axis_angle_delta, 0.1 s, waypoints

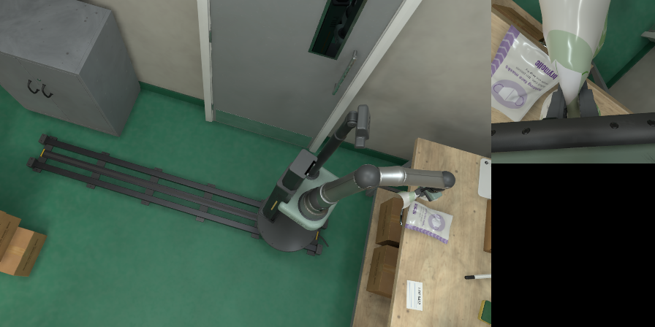R 398 268 147, 0 0 -100, -89 46 0, 13. Base. Camera -114 -634 1828, -13 30 -94, 82 57 7

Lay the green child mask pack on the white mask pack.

position: 0.0 -0.1 0.0; rotation: -0.39 0.44 0.81 0.5; gripper: 0.9
base: 0.8 0.3 -1.3
